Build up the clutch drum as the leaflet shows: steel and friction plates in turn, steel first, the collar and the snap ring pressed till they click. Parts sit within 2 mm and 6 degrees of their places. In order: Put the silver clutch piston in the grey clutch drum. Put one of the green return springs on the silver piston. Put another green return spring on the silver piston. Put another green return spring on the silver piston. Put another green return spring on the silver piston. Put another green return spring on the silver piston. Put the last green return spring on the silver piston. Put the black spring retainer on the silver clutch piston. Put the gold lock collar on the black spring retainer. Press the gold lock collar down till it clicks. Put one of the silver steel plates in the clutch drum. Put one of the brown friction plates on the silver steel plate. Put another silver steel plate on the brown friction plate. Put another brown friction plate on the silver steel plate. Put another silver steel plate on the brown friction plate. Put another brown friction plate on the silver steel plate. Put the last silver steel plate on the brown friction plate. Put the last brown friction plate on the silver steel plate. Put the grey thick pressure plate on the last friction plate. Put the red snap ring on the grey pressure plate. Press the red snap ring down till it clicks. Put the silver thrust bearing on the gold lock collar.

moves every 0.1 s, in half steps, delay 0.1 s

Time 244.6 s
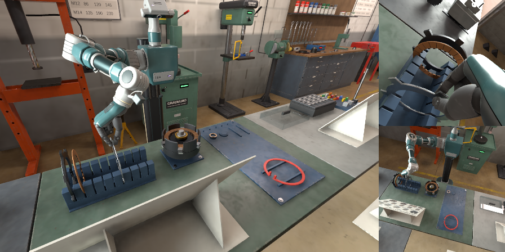C530 R439592380500600500414500450000t515540624i517553626m506545563r490543556l478542551e396526443

R501418504
R501398504499500498500
R501394504504500491500
R497406503510500483500e495472514
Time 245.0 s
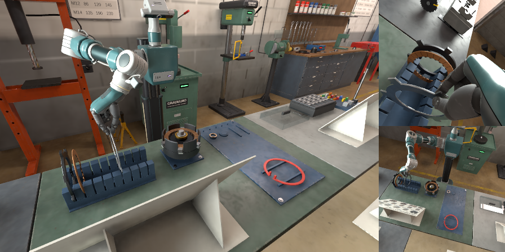C530 R439573380502600501413502450000t515540624i517553626m506545563r490543556l478542551e395520445

R494420502516500475500e493480512
R496432501517500469500e492488508
R502444508516504467500
R506458517514508465500
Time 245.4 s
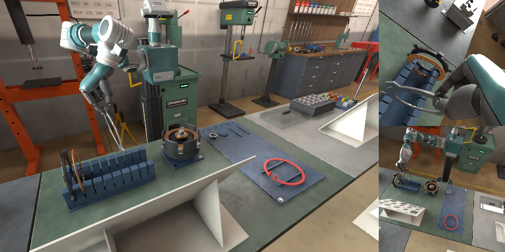C530 R439560380519598511415522452000t515540624i517553626m506545563r490543556l478542551e393517447

R516472529510512466500
R521484540507516465500
R528496551507520465500t503512496
R531504554506524466500
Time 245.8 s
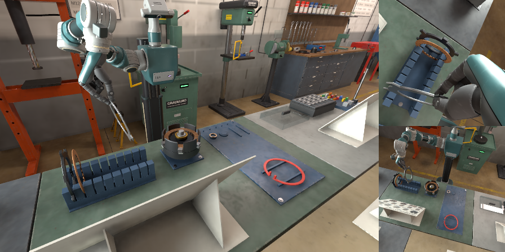C530 R443555386543589514419545462000t515540624i517553626m506545563r490543556l478542551e386519449

R533510555504526468500
R534510557504526468500
R534510557506526467500
R535510557506524467500
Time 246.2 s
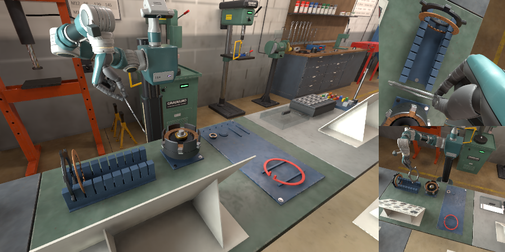C530 R450557396564576507426564478000t515539624i517553626m506545563r490543556l478542551e376524452

R535512557506524467500
R535512557504524468500e456528522
R535512557504526468500e457528524
R535512557504526466500e458530523
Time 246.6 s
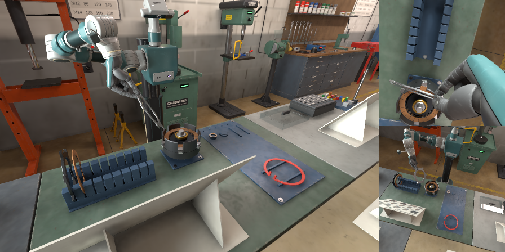C530 R458559407580560496440579492000t515539624i517553626m506545563r490543556l478542551e368530456

R535514557504524466500
R535516557504524466500
R536522553502524467500
R537530548500526467500
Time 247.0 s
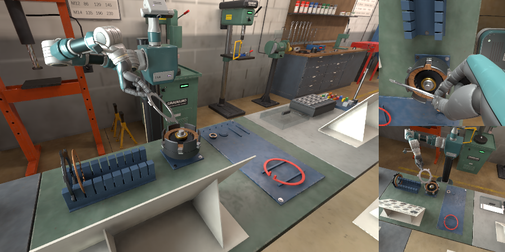C530 R466561418590540482460591504000t515539624i517554626m506545563r490543556l478542551e361536460

R535544540496524468500
R533556533492522469500
R533566524488522470500
R532572521486524469500
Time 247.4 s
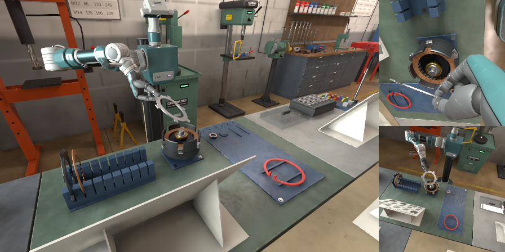C530 R473570424592519466481598505000t515539624i517554626m506545563r490543556l478542551e357542463

R532570521486522471500
R530564521487518474500
R523548519491512480500
R513526511495506489500
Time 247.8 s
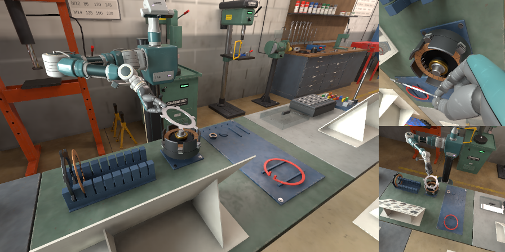C530 R479583428588499452501600499000t515539624i517554626m506545563r490543556l478542551e359547460

hold
hold
hold
hold
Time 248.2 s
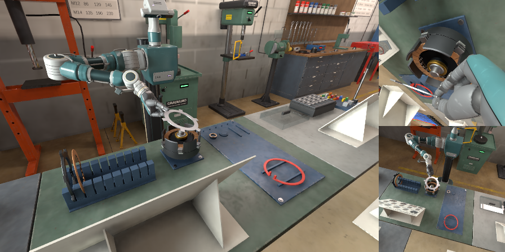C530 R480584428587496450504600498000t515540624i517554626m506545563r490543556l478542551e360547459

hold
R503500503499500498500
hold
hold
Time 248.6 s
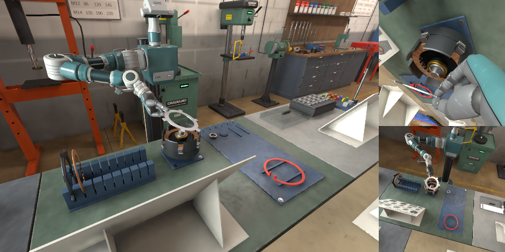C530 R480585428587495450504600498000t515540624i517554626m506545563r490543556l478542551e360547459

R501498502
hold
R501506502501504496500
R505522503505512488500
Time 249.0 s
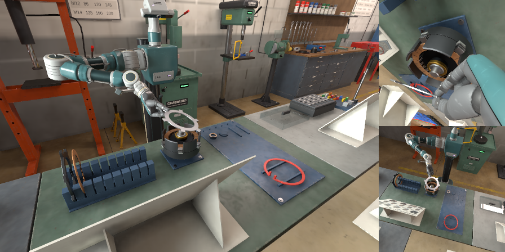C530 R480585428587495450504600498000t515539624i517554626m506545563r490543556l478542551e360547459

R507538504508518483500
R508542506510518481500
R506540507508516483500t504513496
R502534506506508490500
